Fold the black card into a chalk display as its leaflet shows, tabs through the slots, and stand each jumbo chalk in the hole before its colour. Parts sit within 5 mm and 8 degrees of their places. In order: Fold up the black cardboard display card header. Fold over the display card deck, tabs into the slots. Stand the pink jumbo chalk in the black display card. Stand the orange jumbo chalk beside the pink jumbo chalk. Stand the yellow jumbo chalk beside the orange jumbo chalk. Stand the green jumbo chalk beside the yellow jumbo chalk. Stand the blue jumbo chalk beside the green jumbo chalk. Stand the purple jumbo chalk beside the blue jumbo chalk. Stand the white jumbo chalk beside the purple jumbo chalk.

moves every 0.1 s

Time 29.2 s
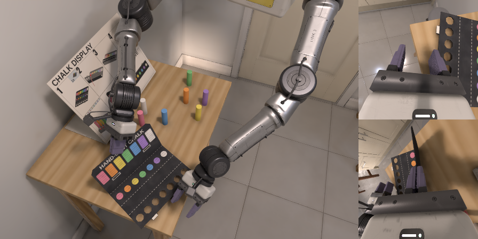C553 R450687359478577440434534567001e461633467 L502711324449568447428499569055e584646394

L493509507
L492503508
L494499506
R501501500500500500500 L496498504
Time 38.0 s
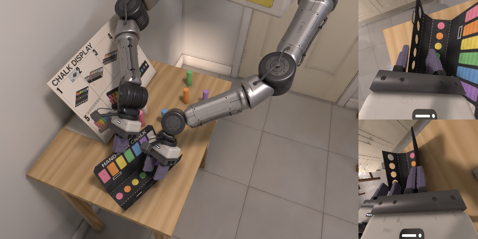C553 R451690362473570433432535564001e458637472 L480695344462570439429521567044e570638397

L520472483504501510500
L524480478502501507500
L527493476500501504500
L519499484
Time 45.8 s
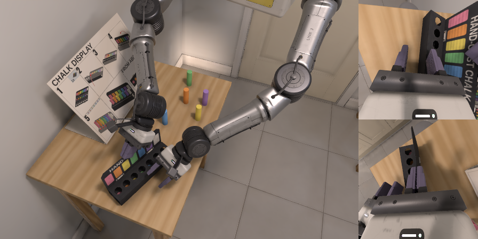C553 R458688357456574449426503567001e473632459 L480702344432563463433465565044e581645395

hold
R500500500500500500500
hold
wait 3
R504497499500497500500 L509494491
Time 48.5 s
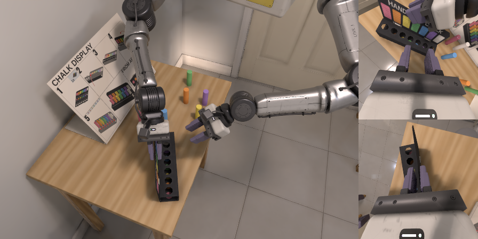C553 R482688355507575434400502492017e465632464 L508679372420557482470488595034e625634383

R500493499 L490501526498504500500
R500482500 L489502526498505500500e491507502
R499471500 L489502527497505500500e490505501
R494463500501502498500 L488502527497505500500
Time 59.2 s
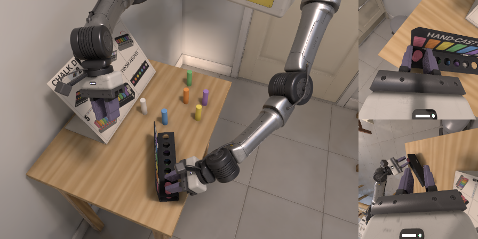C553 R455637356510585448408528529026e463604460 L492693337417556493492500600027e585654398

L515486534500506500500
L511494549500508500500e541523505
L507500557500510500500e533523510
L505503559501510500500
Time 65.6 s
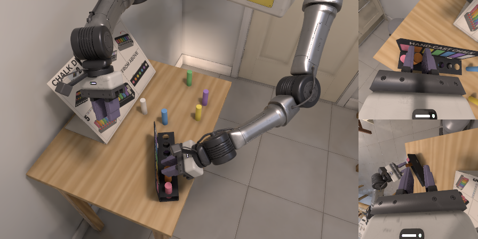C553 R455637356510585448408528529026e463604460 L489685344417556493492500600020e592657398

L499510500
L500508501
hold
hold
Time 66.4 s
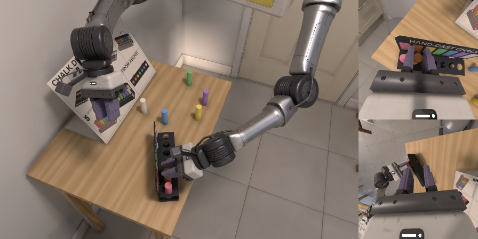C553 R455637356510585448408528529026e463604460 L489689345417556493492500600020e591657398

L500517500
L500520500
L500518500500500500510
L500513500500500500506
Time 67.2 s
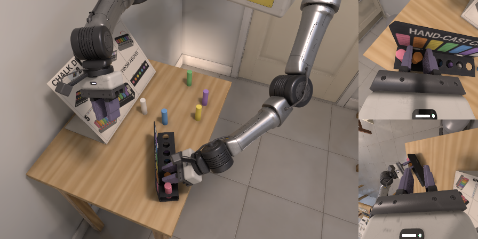C553 R455637356510585449408528529026e463604460 L489698345417556493492500600026e588659401

L501498500
L506492500
L512486503500500500508
L518484514500502500500
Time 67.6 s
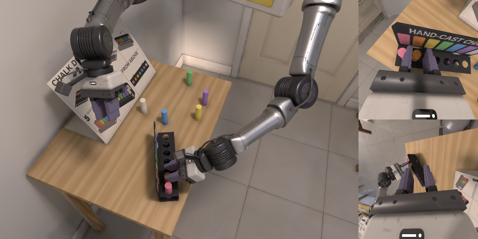C553 R455637356510585448408528529026e463604460 L492693346417555493492500600026e592660400

L521486528500504500500e539514501
L521493543500506499500e540518506
L518499551500507500500
L516504554500507500500
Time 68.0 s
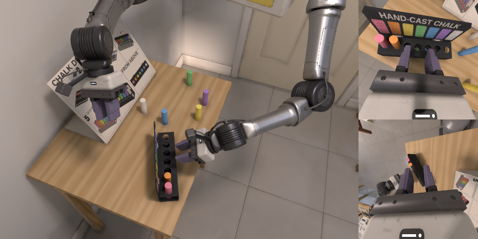C553 R455637356510585449408528529026e463604460 L500691363417556499500501600034e608666402

L517504554501507500500
L518502554501508500500
L519500554500508500500
L519498553500508500500
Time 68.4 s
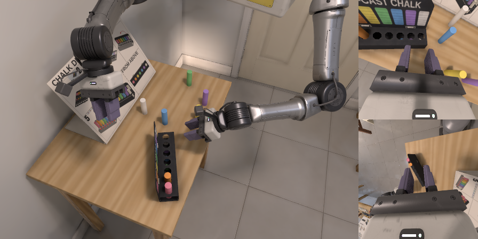C553 R455637356510585449408528529026e463604460 L507691386418556508510501600034e621671406

L520497553501508500500
L521496552501508500500
L521496551500508500500
L518498545500507500500
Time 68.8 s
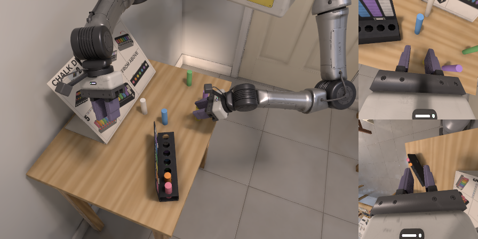C553 R455637356510585449408528529026e463604460 L516690407419556517521501598034e632674411

L515500537500505500500
L508501521501503500500
L503501508
hold
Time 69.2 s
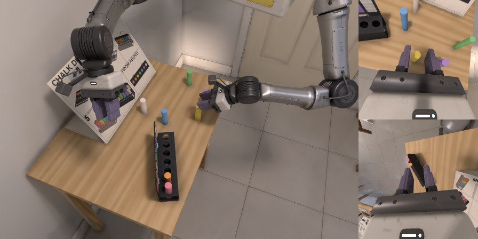C553 R455637356510585448408528529026e463604460 L519690415420556520524500597034e636675413

hold
L496508501
L493515503
L492518503
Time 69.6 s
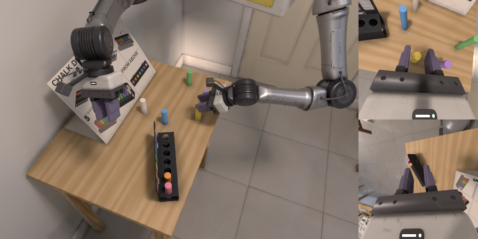C553 R455637356510585448408528529026e463604460 L517694415420556520524500597034e635676414

L494516502500500501481
L497511500
L500506500
hold
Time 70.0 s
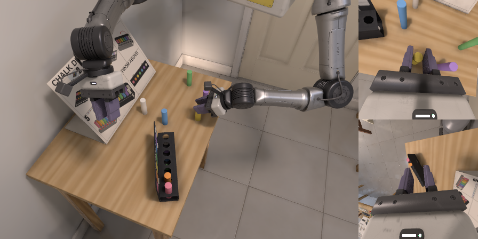C553 R455637356510585448408528529026e463604460 L516698415419556520524500597022e634678416

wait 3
L500500500500500500492
L500499500
L500492500
L499484497
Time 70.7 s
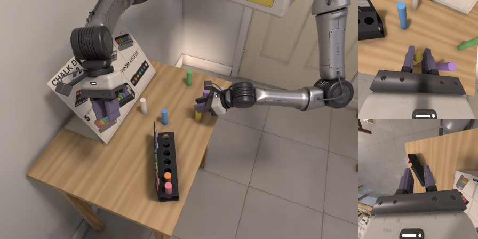C553 R455637356510585449408528529026e463604460 L516696416419556520524500597020e634678416

L493479483500497500500
L486479467500494500500
L480482455500492500500
L477488450500490500500
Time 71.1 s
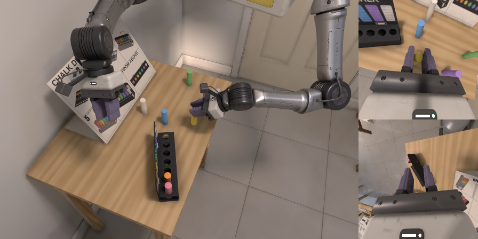C553 R455637356510585448408528529026e463604460 L510688401418556513516500599020e629675411

L477491447499489500500
L477492447499489500500
L477492446500490500500
L477492447500490500500
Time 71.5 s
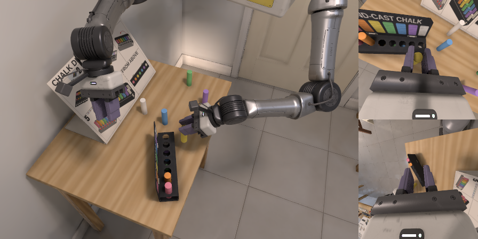C553 R455637356510585448408528529026e463604460 L500685379417556501501500600020e617671406

L477494449500491500500
L478496451499493500500
L478498454499495500500
L478499458
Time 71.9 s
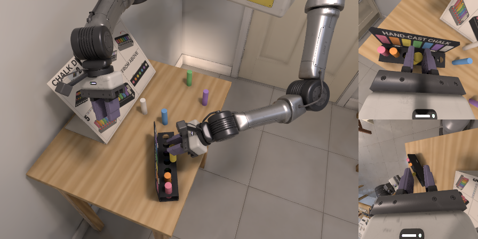C553 R455637356510585448408528529026e463604460 L491683360417556494493500600020e603665401

L483504470500498500500
L490507483
L497507494
hold
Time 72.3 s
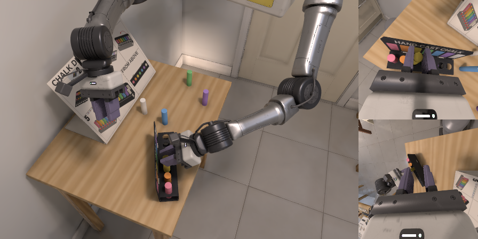C553 R455637356510585449408528529026e463604460 L488685353417556493491500600020e595661400

hold
hold
L501502500
L503504500
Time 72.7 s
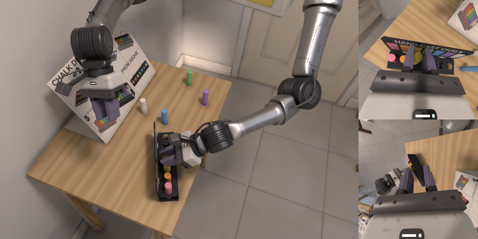C553 R455637356510585448408528529026e463604460 L488686353417556493491500600020e595661400

L502508500
L501511500
L500509500
hold
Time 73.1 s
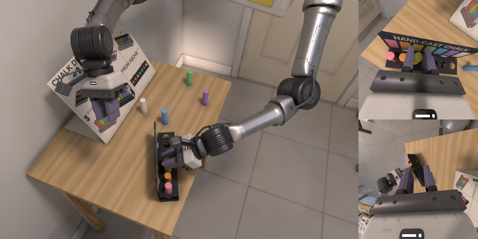C553 R455637356510585449408528529026e463604460 L488689353417556493491500600020e595662401

hold
hold
L500507500
L500515500
L500520500
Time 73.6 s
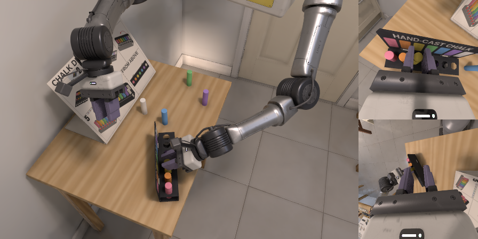C553 R455637356510585448408528529026e463604460 L488692353417556493491500600020e595663402

L500518500500500500510
L500512500500500500506
L500506500
hold
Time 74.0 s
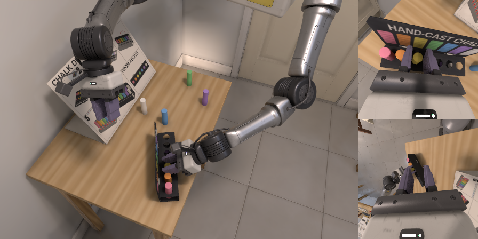C553 R455637356510585448408528529026e463604460 L488697353417555493491500600030e593664403

L500501501
hold
L501499501
L506493500
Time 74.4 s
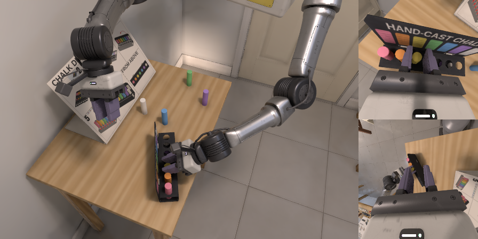C553 R455637356510585449408528529026e463604460 L488697353417556493491500600026e593664403

L511487503500500500508
L516484515500503500500
L516485531500506500500e529510502
L513492545500509500500e527513506
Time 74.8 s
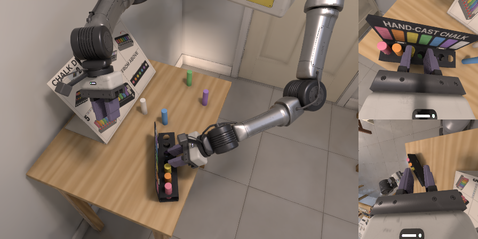C553 R455637355510585448408528528026e463604460 L494691359417556496495500600034e603666402

L509499553500511500500e523514509
L507503556500512500500
L507502557500512500500
L508502557501512500500
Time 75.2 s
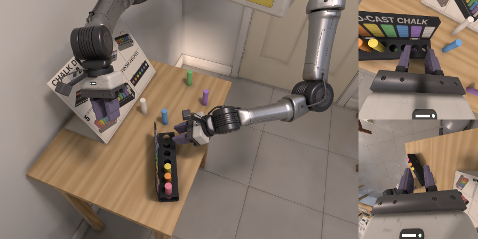C553 R455637356510585449408528529026e463604460 L497691382418556509511501599034e612672406

L508502557501511500500
L509501556500510500500
L509499556500510500500
L509498556500509500500
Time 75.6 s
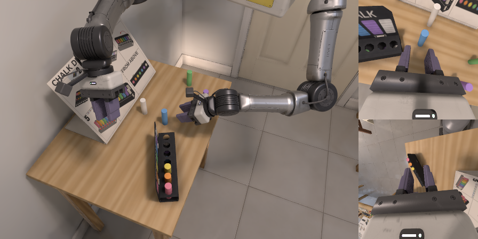C553 R455637356510585449408528529026e463604460 L501692405420556521525501597034e618676411

L509498556501508500500
L510497556501508500500
L510497555500508500500
L510497555500508500500
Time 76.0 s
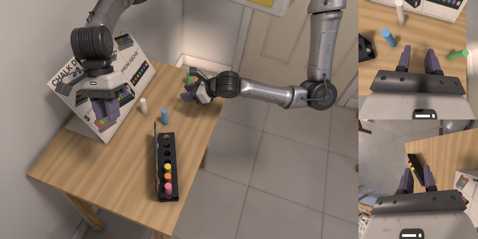C553 R455637356510585449408528529026e463604460 L505691428423556530536501593034e621680416

L509497555500508500500
L509497556500508500500
L510498554500508500500
L509500548501507500500
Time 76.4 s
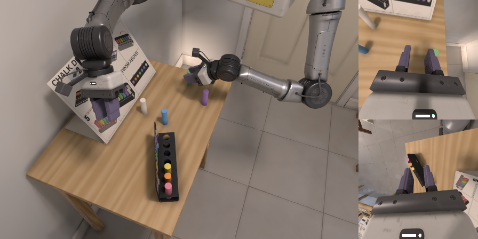C553 R455637356510585449408528529026e463604460 L509689451426556538546501589034e621684423

L507502539501506500500
L504501523
hold
L500500500
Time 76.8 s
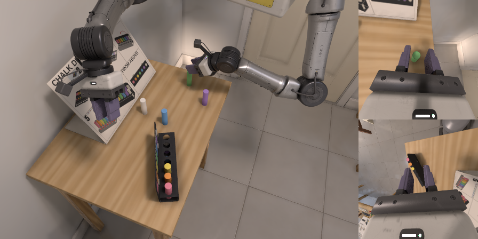C553 R455637356510585449408528529026e463604460 L510690462428556542551500586034e621687427

hold
L499501500
L497507503
L494514505
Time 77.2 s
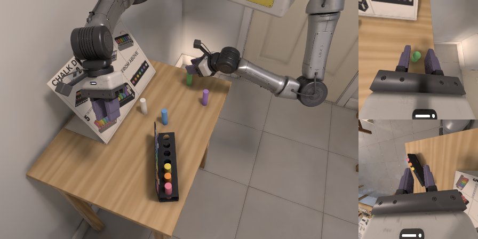C553 R455637356510585448408528529026e463604460 L510691462428556542551500586034e620687427

L494518505
L496517503500500500481
L498512501
L499506500
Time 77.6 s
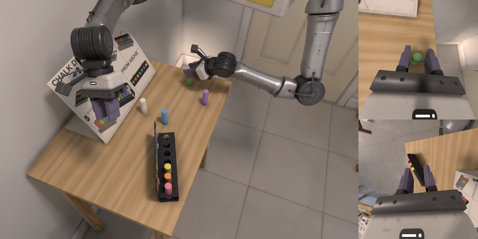C553 R455637356510585449408528529026e463604460 L508698464428556542551500586029e620688430

hold
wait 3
L500500500500500500493
L500499500
L500493500
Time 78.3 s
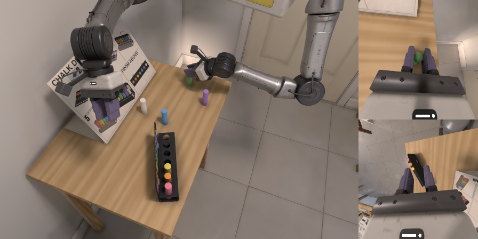C553 R455637356510585448408528529026e463604460 L508698464428556542551500586021e620689430

L500485497
L497480482500496500500
L494480465500493500500
L492485451500490500500
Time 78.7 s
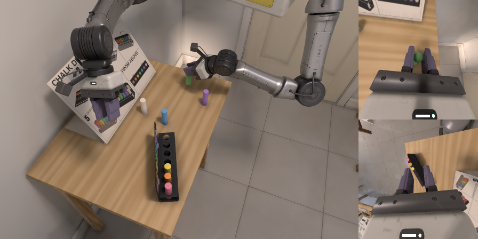C553 R455637356510585449408528529026e463604460 L507691457426556538546500589020e619687426

L491491445500489500500
L490494443500488500500
L490495442500488500500
L490495442499488500500
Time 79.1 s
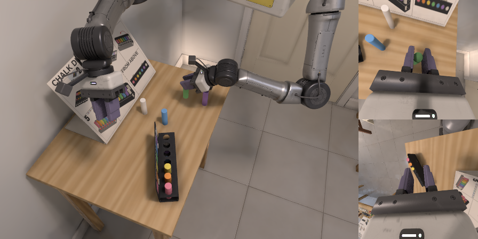C553 R455637356510585448408528529026e463604460 L503688433421556526531500595020e618683420

L490494442499488500500
L491494442500488500500
L491495442500488500500
L491495442500488500500
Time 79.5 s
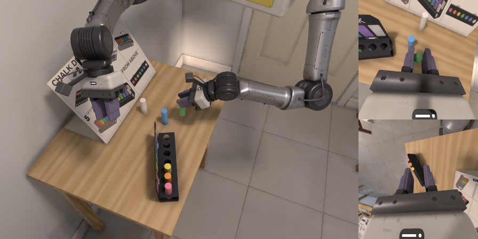C553 R455637356510585448408528529026e463604460 L499685409418556512515500599020e616679414

L490495443500488500500
L490495444500489500500
L489496445499490500500
L488497448499492500500
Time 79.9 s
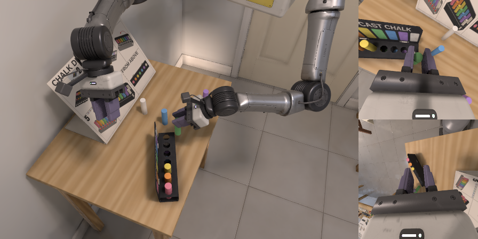C553 R455637356510585448408528529026e463604460 L495684386417556500500500600020e610674409

L486498451500494500500
L484500454500496500500
L483501457500497500500
L487504469499498500500
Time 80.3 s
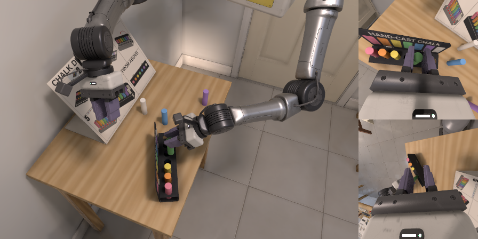C553 R455637356510585448408528529026e463604460 L489683366417556494493500600020e601667404

L493506482499498500500
L498506494
hold
hold
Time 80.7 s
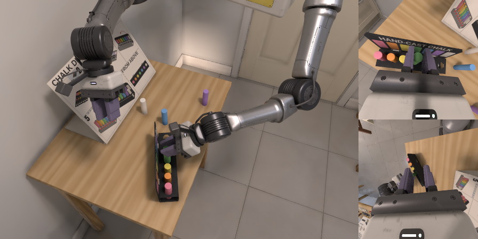C553 R455637356510585449408528529026e463604460 L487685361417556492491501600020e597666403

hold
L500501500
L501504499
L501508499
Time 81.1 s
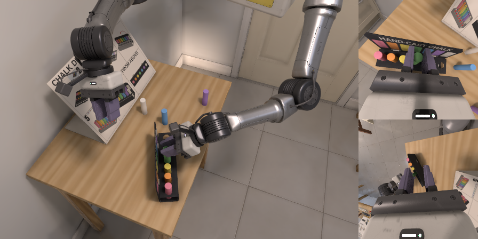C553 R455637356510585449408528529026e463604460 L488686361417556493491501600020e597666403

L500510500500500500504
L500508500
hold
hold
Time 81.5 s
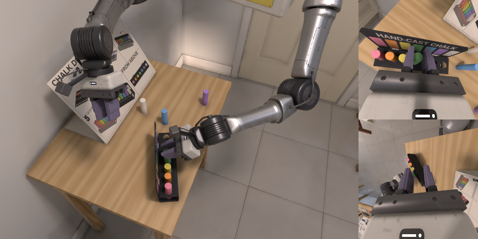C553 R455637356510585449408528529026e463604460 L488689361417556493491501600020e597667404

hold
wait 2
L500508500
L500516500
L500520501
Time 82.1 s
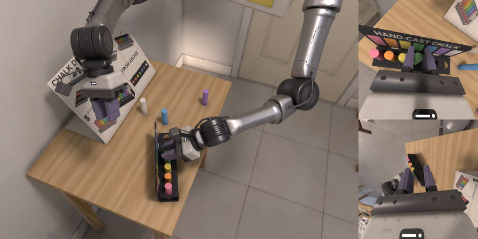C553 R455637356510585448408528529026e463604460 L488692361417556493492501600020e597667405

L499518500500500500510
L499512500500500500506
L500506499
L501502500
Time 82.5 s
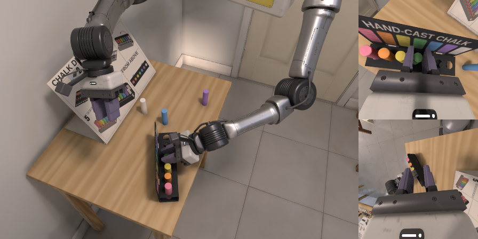C553 R455637356510585448408528529026e463604460 L487697361417556493492501600026e596669406

L501501501
L500500501
L501499500
L505493500
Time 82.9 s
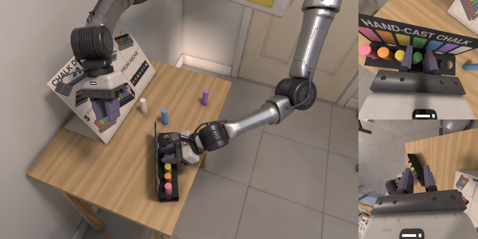C553 R455637356510585448408528529026e463604460 L488697361417556493492501600026e596669406

L510487503500501500508
L508485514500504500500
L503488528500507500500
L496494542500509500500e506509508
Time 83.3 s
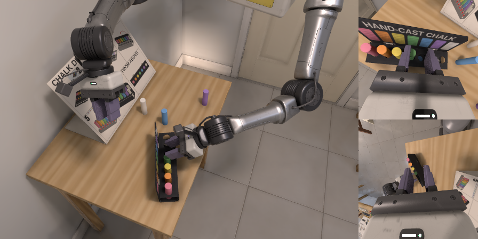C553 R455637355510585448408528528026e463604460 L490692367417556497496501600034e601669405

L492499551501510500500
L492499555501509500500
L494497555500508500500
L496495554500507500500
